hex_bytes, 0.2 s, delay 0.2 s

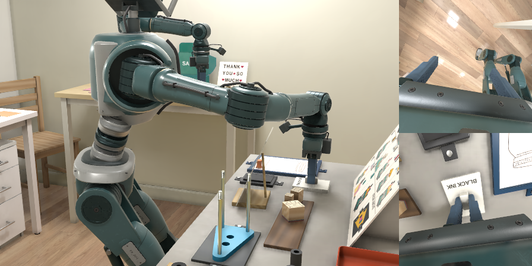R 307 446 1209, 0 100 0, 34 0 94, 15. L 7 288 1815, 0 100 0, 8 0 -100, 110. Base. Camera 473, 0 25 97, 100 0 0

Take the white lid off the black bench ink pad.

800800800800800800830800800800800800800000800800800
